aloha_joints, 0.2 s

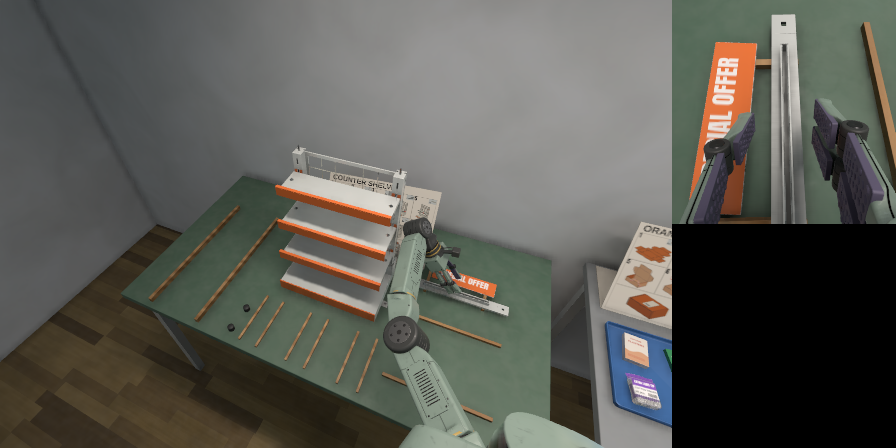R joints -46 77 63 45 79 101 90, 845 152 820, 0 -64 -77, -100 1 0, 52. Torso joints 619. Base. Camera 54 203 1796, 64 32 -70, 42 -91 -2
[-0.806, 1.342, 1.093, 0.777, 1.371, 1.771, 1.575, 0.43, 0.619, 0.000, 0.000, 0.000]

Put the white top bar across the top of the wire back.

[-0.823, 1.301, 1.107, 0.806, 1.386, 1.735, 1.571, 0.43, 0.619, 0.000, 0.000, 0.000]
